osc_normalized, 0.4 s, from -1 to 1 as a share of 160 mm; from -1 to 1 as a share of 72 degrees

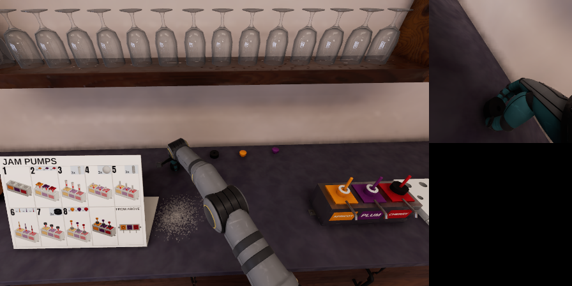R 666 313 24, 5 1 -100, 94 34 5, 38, tips 13 13 105, 17 63 105, 3 64 105. Base. Camera 26 157 662, 78 -3 -63, -4 -100 0

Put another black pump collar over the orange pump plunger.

[-0.179, -0.440, 0.203, 0.004, 0.000, 0.068, 0.43, 0.000, 0.000, 0.000, 0.000, 0.000, 0.000, 0.000, 0.000, 0.000, 0.000, 0.000, 0.000]
